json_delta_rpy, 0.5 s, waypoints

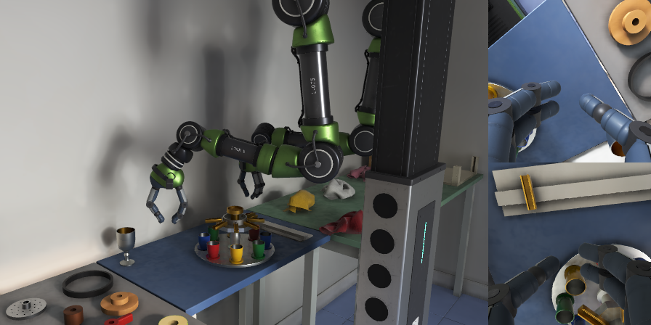R 482 -83 951, -3 -5 -100, -100 2 3, 19, tips 0 -19 145, 12 18 147, -12 18 146. L 382 388 1003, 0 0 -100, 64 77 0, 19, tips 0 19 145, 12 -17 146, -12 -18 147. Base. Camera -530 1118 1410, 64 -74 -21, -75 -66 1

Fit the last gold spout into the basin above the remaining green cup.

{"right": {"position": {"x": 56.2, "y": -80.0, "z": -76.1}, "rotation": {"roll": -2.0, "pitch": -1.8, "yaw": 1.0}, "thumb": {"thumb_x": 0.0, "thumb_y": 0.3, "thumb_z": 0.0}, "index": {"index_x": 0.0, "index_y": 0.1, "index_z": 0.0}, "middle": {"middle_x": 0.0, "middle_y": -0.3, "middle_z": 0.0}}, "left": {"position": {"x": 0.0, "y": 0.1, "z": -0.1}, "thumb": {"thumb_x": 0.0, "thumb_y": 0.1, "thumb_z": 0.0}, "index": {"index_x": 0.0, "index_y": -0.1, "index_z": 0.0}, "middle": {"middle_x": 0.0, "middle_y": 0.0, "middle_z": -0.1}}}
